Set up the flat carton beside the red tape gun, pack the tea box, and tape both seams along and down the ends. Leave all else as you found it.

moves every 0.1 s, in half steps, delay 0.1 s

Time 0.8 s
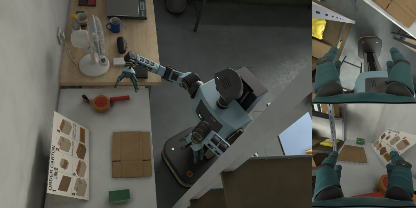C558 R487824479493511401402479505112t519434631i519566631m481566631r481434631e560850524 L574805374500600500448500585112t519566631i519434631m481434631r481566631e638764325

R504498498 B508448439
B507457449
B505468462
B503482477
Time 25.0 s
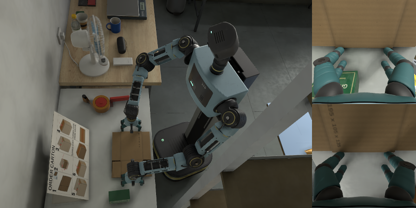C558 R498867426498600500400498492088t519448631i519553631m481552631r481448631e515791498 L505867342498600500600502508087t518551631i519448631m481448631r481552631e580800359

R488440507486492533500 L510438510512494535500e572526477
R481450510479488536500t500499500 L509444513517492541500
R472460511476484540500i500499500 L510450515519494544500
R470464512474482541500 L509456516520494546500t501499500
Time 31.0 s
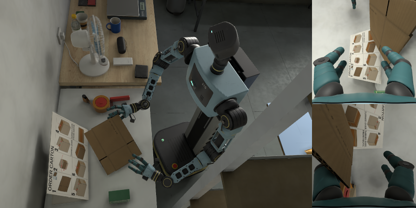C558 R466842431410500457500400500088t520448631i519552631m481552631r481448631e541809519 L503841362412500548500600500084t521548632i519448631m481448631r481552631e613817374

hold
R501502502 L503504501
R500506504 L505506497
R495506512 L509506491
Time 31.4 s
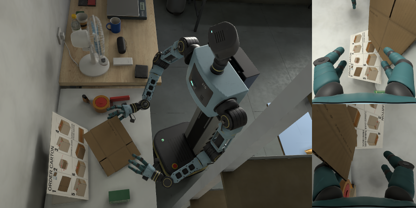C558 R466842431410500457500400500088t518448631i519552631m481552631r481448631e541809519 L503842362412500548500600500088t519552631i519448631m481448631r481552631e613817374

R489502517500498500500 L512502484500498500500
R478498514500490500500 L516500491500488500500
R470498507500482500500 L520500503500478500500
R464498501500474500500 L521500514500470500500
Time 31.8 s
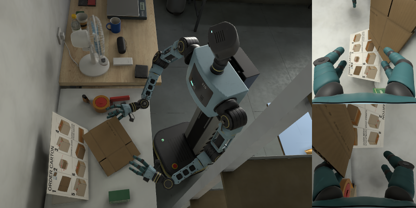C558 R465843433410500456500400500088t518448631i519552631m481552631r481448631e541808520 L505843360412500547500600500088t519552631i519448631m481448631r481552631e614817374

R466500500500472500500 L520498516498468501500
R475500500500478500500 L514498513
R487500500 L508498507
L504498503501496502500
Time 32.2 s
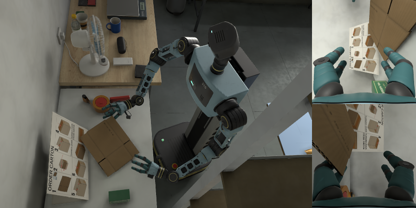C558 R459843432417500444500400500088t518448631i519552631m481552631r481448631e536804522 L507843362405501533500600499088t519552631i519448631m481448631r481552631e621819383

hold
hold
hold
R512498501502500499500 L501500497500498491500
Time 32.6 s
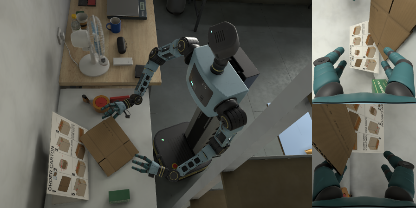C558 R458843432418500442500400500088t518448631i519552631m481552631r481448631e535803522 L508842362405500531500600500088t519552631i519448631m481448631r481552631e622819384

R521498500504500495500 L499500494498496483500
R534498500507500492500 L499500489497494470500
R542496498508500489500 L498498488496492463500
R547498500509500486500 L496498484495490457500e533486435
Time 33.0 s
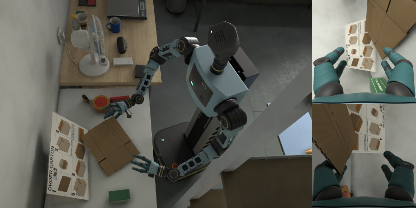C558 R462843432418504442497400498088t518448631i519552631m481552631r481448631e536803523 L507843361405510529511599499088t519552631i519448631m481448631r481552631e624818382

R548500497509498486500 L494496485495490457500
R550502496509498486500 L493494483496490454500
R550504496509498486500t500500501 L493496483496490454500
R549506494509498488500 L493496483496488454500
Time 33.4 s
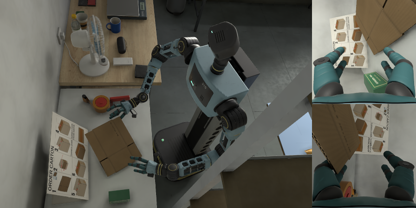C558 R469843432419513442489401493088t518448631i519552631m481552631r481448631e539803527 L506843359409534524535594498088t519552631i519448631m481448631r481552631e628816372

R547508495511498487500 L493498483496488454500
R546510493509498488500 L492498481496488454500
R546510493509498486500t500501500 L492498481495488453500
R547512491509498486500 L492498481495488453500
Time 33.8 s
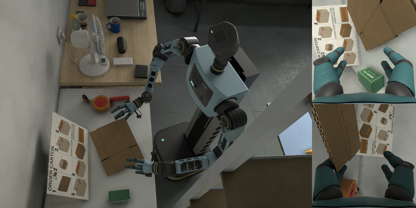C558 R477845431421522443482402487088t518447632i519552631m481552631r481448631e540803530 L505844356419557518557582499088t519552631i519448631m481448631r481552631e624815367

R546514489509498486500 L492498481495488453500
R545516487509498488500t500500499 L492498481495488453500
R545516487509498488500 L493498483495490453500
R544518485509498488500 L492498481495490453500
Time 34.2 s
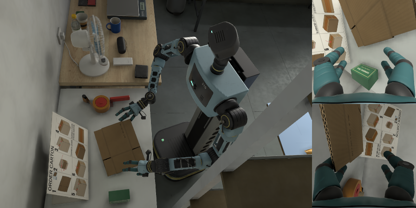C558 R484847429424530443475405482087t518448631i519552631m481552631r481448631e541803530 L504844353436576511577564501088t519552631i519448631m481448631r481552631e614814364

R544518485511498487500e495502491 L491498484495490453500
R542518484511496487500 L491498484495490453500
R541518483511498487500 L491498484496490454500
R541518483509498486500 L491498482496490454500
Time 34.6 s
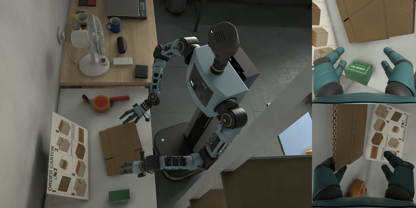C558 R491851427427539444469408476088t518448631i519552631m481552631r481448631e541804529 L503845350458590506591542504088t519552631i519448631m481448631r481552631e601811361

R541518480509498486500 L491498484496490454500
R540518481509498486500t500500501 L491498482493490454500
R538520482509498488500 L490500485494490455500
R533518482509498488500 L492498486494490460500
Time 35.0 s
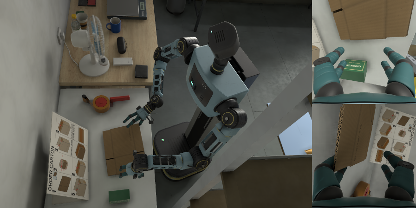C558 R497854423430547446463412471088t518448631i519552631m481552631r481448631e542805526 L501845347482598502598518509088t519552631i519448631m481448631r481552631e588804359

R529514487509498491500 L494498489496492468500
hold
R512502496 L501498497499498489500
hold
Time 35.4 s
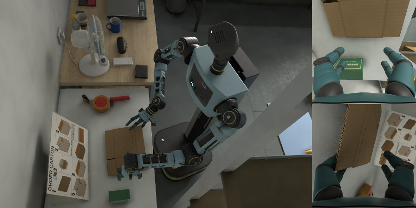C558 R502857421433553447459415467088t518448632i519552631m481552631r481448631e542807524 L500845345499600500599501513088t519552631i519448631m481448631r481552631e577797359

hold
hold
hold
R502502499503502494500 L503498501
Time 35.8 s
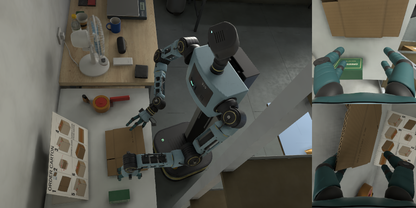C558 R502857421433553447459415467088t518448632i519552631m481552631r481448631e542807524 L500845345500600500599500513088t519552631i519448631m481448631r481552631e576796360

R502504499509504486500
R505506497514508479500
R508508498520510473500t500500499
R510508497521512468500
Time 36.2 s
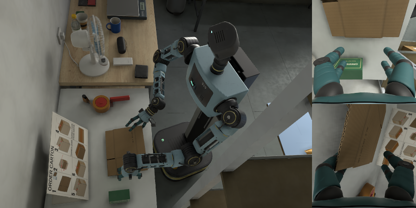C558 R502858421436560452452420464088t518448632i519552631m481552631r481448631e541807522 L501845345500600500599500513088t519552631i519448631m481448631r481552631e576796360

R511508499523512467500
R515510499522512465500e478502459
R518510499522514465500
R522510502521514464500
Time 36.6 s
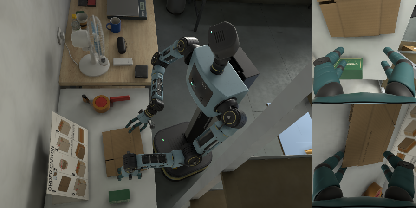C558 R504860421446576465436435459088t518448631i519552631m481552631r481448631e539808517 L501845345500600500599500513088t519552631i519448631m481448631r481552631e576796360

R523510506520516465500
R523510506520516465500
R525508505520518466500
R520484503518520465500
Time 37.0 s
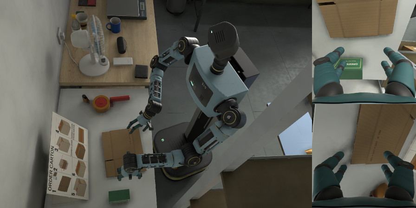C558 R508862422460589478421454459088t518448631i519552631m481552631r481448631e537809511 L501845345500600500599500513088t519552631i519448631m481448631r481552631e576796360

R514460504516520466500
R497440506514522467500
R481438510512522468500
R455444517511524469500
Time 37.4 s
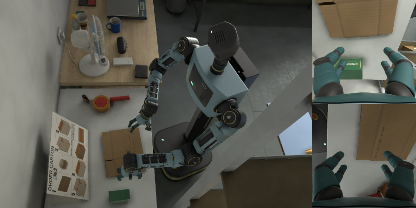C558 R509856423475596490410473466088t518448631i519552631m481552631r481448631e536809505 L501845345500600500599500513088t519552631i519448631m481448631r481552631e576796360

R431452523509524470500
R416460529508526473500
R412464531506526474500
R422470528505522479500
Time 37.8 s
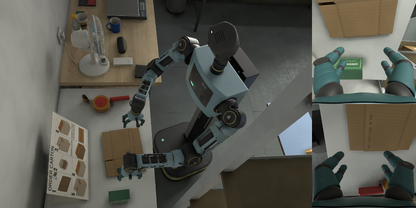C558 R499849427491600498403491478088t518448631i519552631m481552631r481448631e531806500 L501845345500600500599500513088t519552631i519448631m481448631r481552631e576796360

R437476522503518485500
R460484515502510492500
hold
hold
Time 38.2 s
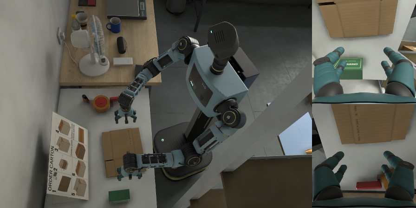C558 R489846430500600500401500487088t518448631i519552631m481552631r481448631e526803497 L501845345500600500599500513088t519552631i519448631m481448631r481552631e576796360

hold
R501498502500500500500
hold
hold
R503500501
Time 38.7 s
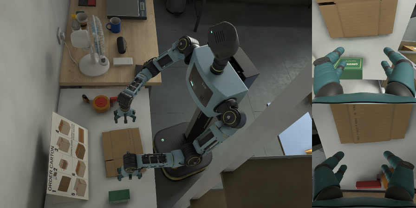C558 R489845430500600500401500487088t518448631i519552631m481552631r481448631e526802496 L501845345500600500599500513088t519552631i519448631m481448631r481552631e576796360

hold
hold
R503500501
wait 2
Re482484509
Re459462522
Re442440531
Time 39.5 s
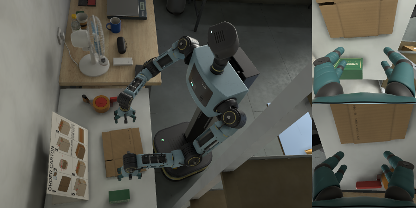C558 R489846430500600500401500487088t518448631i519552631m481552631r481448631e525802497 L501845345500600500599500513088t519552631i519448631m481448631r481552631e576796360

R501498502e436426532
Re435418528
Re440414519
Re445410511
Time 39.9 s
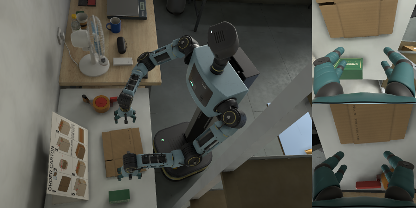C558 R489846430499600500401499487088t518448631i519552631m481552631r481448631e516792502 L501845345500600500599500513088t519552631i519448631m481448631r481552631e576796360

Re450406504
R502500504e455404497
Re462406489
R500498504e474428489
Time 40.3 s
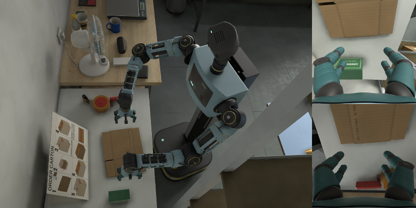C558 R489846430499600500401499487088t518448631i519552631m481552631r481448631e507777503 L501845345500600500599500513088t519552631i519448631m481448631r481552631e576796360

Re485456490
hold
hold
hold
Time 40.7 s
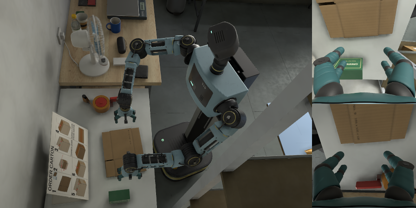C558 R489846430500600500401500487088t518448631i519552631m481552631r481448631e504768502 L501845345500600500599500513088t519552631i519448631m481448631r481552631e576796360

hold
R492516502500498500500 L499518498500498500500
R482536505500494500500 L497538495500494500500
R468562508500492500500 L495564491500490500500
R457578509500488500500 L496582488498488501500
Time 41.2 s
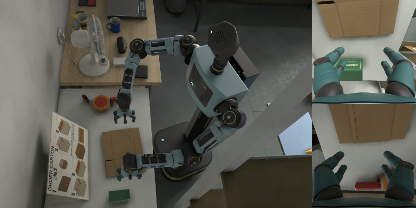C558 R487848430500600500401500486088t518448631i519552631m481552631r481448631e504769501 L500848345500600500599500514088t519552631i519448631m481448631r481552631e575796360

R459584508 L495586491498490501500
R467582506499490503500 L495582496499492503500
R480572501 L497568499
R492560498 L500554504
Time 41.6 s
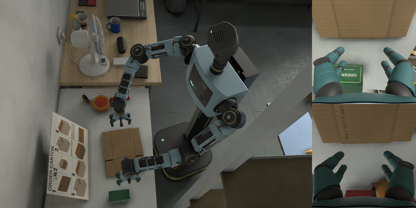C558 R481861432501600500402501481088t518448631i519552631m481552631r481448631e506775497 L499861343501600500598499520088t519552631i519448631m481448631r481552631e572795362

R502538490 L501534511
R504520486 L500516516
R507506483 L499506519
R505502484 L499500519
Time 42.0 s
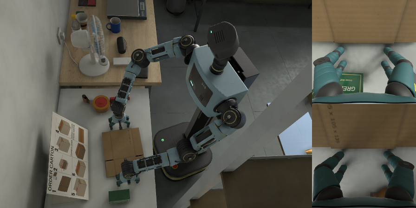C558 R480868430500600500402500479088t518448631i519552631m481552631r481448631e508779493 L498868344500600500598500521088t519552631i519448631m481448631r481552631e570793364

R504502486 L500500513
hold
Rr500501500
Rt500500501
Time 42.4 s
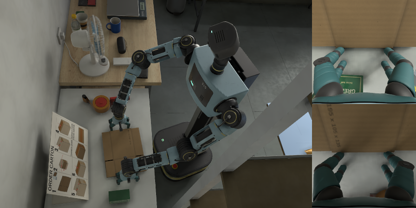C558 R480869429500600500402500479088t518448631i519552631m481552631r481447631e508779491 L498868346500600500598500521088t518552631i519448631m481448631r481552631e570794365

Rr500502500
hold
Rr500501500 L502500504500500500500
Rt501501500i500500499
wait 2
R505488497498500505500i500501500 L502488504500500504500
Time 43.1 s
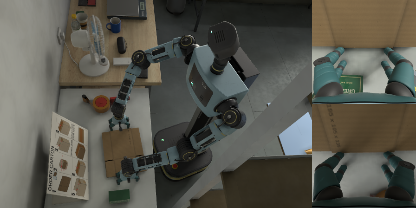C558 R480869429500600500402500479088t518447631i519552631m481552631r481448631e508779491 L498868346500600500598500521088t518552631i519448631m481448631r481552631e570794365

R505474497498500510500e491478516 L503474505498500510500
R502454499493498517500t501501500 L506452506501498518500
R501438502487496523500 L511438508503498526500
R498438505481494528500 L514436509508498536500
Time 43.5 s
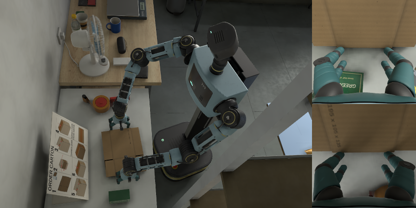C558 R480865428494600498402494479088t519448631i519552631m481552631r481448631e507777493 L498864346494600499597506522088t518552631i519448631m481448631r481552631e574798364

R494446506475490534500 L516444512512498543500
R492456506472488537500 L518452513514498547500
R489462506471486538500 L517458514514498547500
R489464506470484537500 L517460514515500549500t501500499i500501500
